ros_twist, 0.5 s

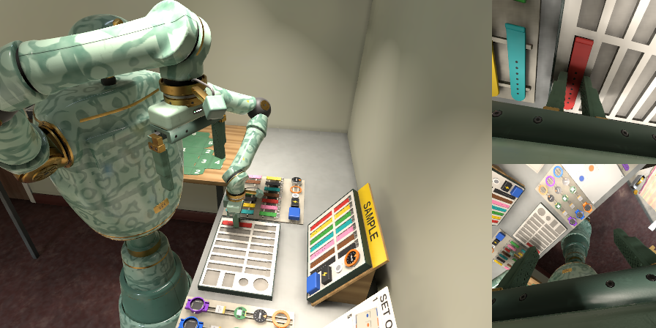R 463 -158 583, 3 0 -100, -10 -99 0, 110. L 260 238 34, 0 0 -100, 40 -92 0, 21. Base. Camera 790 -491 885, -46 70 -55, 83 55 -1

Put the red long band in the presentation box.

right_twist: {linear: {x: 0.000, y: 0.000, z: 0.000}, angular: {x: 0.00, y: 0.00, z: 0.00}}
right_gripper: {position: 0.110}
left_twist: {linear: {x: -0.001, y: 0.001, z: -0.003}, angular: {x: 0.00, y: 0.00, z: 0.00}}
left_gripper: {position: 0.036}
cmd_vel: {linear: {x: 0.000, y: 0.000}, angular: {z: 0.000}}
